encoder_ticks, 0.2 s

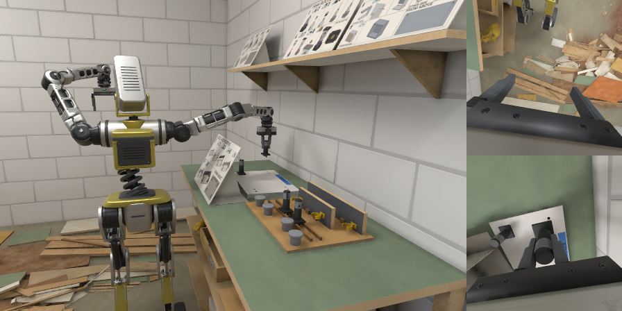R joints 7 110 -37 46 -54 85 -50, 211 -746 1021, 0 1 -100, -7 -100 -1, 27. L joints 154 29 -122 89 -37 100 -132, 373 153 1246, 0 0 -100, 0 100 0, 110. Torso joints 400. Base. Camera -1461 -56 1371, 94 -27 -22, -28 -96 1
2125,3303,1624,2570,1428,3012,1478,27,3806,2382,662,3056,1623,3181,543,110,400,0,0,2048

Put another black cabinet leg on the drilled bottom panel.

2128,3253,1594,2535,1417,2971,1450,0,3806,2382,662,3056,1622,3181,543,110,400,0,0,2048
